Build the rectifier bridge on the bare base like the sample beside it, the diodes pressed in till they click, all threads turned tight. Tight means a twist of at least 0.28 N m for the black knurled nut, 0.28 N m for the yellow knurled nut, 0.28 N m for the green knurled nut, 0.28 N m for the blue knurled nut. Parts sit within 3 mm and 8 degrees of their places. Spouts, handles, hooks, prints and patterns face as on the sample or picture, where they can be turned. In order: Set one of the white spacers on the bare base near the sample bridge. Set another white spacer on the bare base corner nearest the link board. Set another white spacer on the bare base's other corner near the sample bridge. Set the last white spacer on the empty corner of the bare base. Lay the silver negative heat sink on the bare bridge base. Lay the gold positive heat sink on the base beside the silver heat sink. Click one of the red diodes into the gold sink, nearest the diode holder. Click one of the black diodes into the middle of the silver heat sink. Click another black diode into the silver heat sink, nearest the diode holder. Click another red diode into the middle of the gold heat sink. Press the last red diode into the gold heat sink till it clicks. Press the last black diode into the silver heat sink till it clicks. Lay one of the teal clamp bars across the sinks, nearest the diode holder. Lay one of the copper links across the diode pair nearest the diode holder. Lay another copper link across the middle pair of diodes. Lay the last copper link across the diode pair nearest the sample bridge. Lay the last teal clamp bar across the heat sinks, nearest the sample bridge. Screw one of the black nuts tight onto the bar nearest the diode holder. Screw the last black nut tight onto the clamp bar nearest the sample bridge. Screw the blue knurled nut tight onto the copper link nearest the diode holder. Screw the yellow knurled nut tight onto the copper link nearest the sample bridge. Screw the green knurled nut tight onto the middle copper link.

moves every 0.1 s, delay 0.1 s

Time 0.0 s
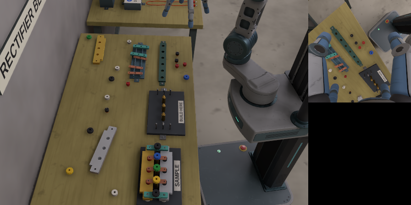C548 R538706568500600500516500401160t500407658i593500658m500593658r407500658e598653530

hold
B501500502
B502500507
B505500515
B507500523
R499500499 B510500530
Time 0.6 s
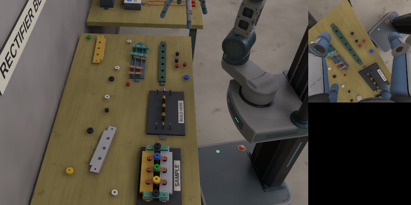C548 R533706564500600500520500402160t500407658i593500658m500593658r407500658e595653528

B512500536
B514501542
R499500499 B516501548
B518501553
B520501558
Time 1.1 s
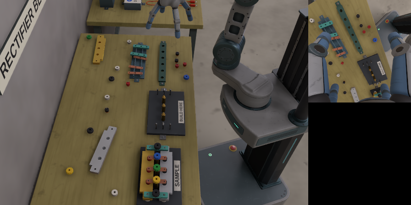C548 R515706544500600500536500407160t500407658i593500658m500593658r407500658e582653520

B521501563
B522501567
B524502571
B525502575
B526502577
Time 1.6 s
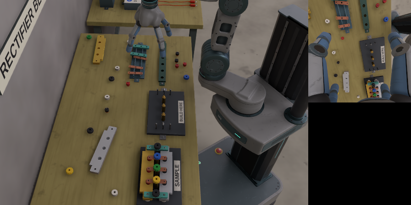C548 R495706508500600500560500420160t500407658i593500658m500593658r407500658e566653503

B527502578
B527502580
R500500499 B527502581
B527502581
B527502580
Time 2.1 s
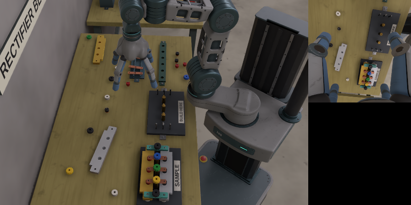C548 R485706461500600500582500442160t500407658i593500658m500593658r407500658e554653478

B527502579
B527502578
B526502575
B524502572
B523502568
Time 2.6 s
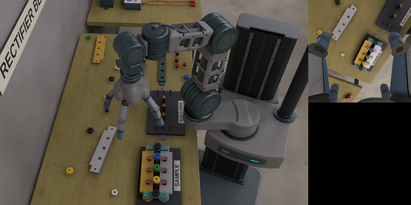C548 R489706415500600500595500469160t500407658i593500658m500593658r407500658e550653452

B522502564
B520502559
B518502554
B517502549
B515501543
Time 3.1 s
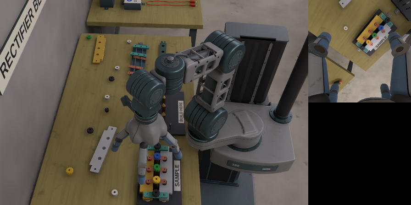C548 R501706383500600500600500492160t500407658i593500658m500593658r407500658e552653432

R500500500 B513501537
B510501531
R499500501 B508501525
B506501518
R499500501 B504501511
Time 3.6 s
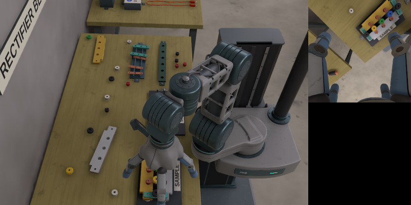C548 R509706368500600500600500503160t500407658i593500658m500593658r407500658e555653423

B500501504
B493501500
B483501499
B471501500
B461501501
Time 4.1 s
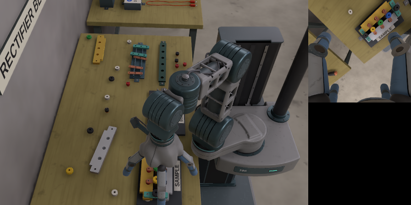C548 R508707376500600500600500501160t500407658i593500658m500593658r407500658e554653430

B453500501
B446500499
B440500497
B437500495
B436500494
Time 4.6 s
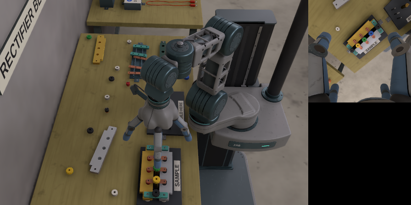C548 R506706409500600500600500499160t500407658i593500658m500593658r407500658e553653462

B437500494
B440500494
B445500495
B452500495
B461500496
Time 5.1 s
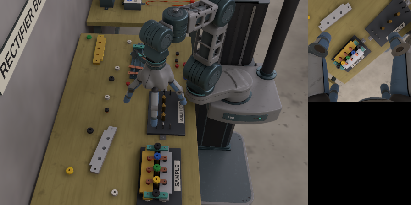C548 R504706443500600500600500496160t500407658i593500658m500593658r407500658e553653495

B470499497
B481499499
B492499499
hold
hold
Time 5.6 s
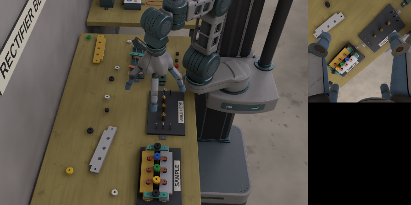C548 R505706452500600500600500496160t500407658i593500658m500593658r407500658e554653504

hold
hold
hold
hold
hold
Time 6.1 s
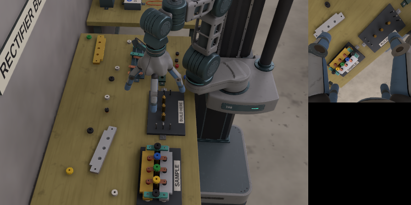C548 R504706453500600500600500496160t500407658i593500658m500593658r407500658e553653504

Ri502500499r498500499 B500500500
Ri509500496r491500496
Ri515500492r485500492
Ri521500488r479500488
Ri517500489r483500489
Ri514500490r486500490
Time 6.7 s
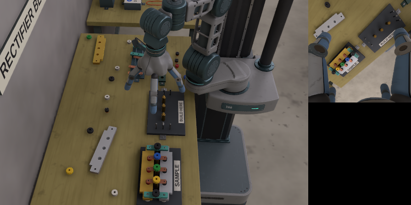C548 R504706453500600500600500496160t500407658i611500649m500593658r389500649e553653504

Ri511500491r489500491
hold
hold
R497504504500502500500t500511500m500490500
R492508508500505500500t500512500m500488500
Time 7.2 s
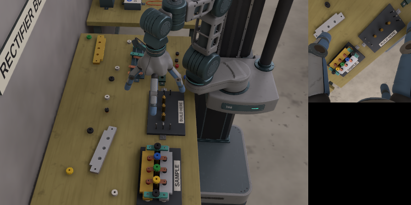C548 R504707453500600500600500496160t500407658i624500638m500593658r376500638e553653504

R486515515500509500500t500511500m500489500
R480521521500512500500t500510499m500490499
R477525526500514500500t500511500m500490500
R475527527500514500500t500511500m500489500
R475527527500514501500t500512500m500489500
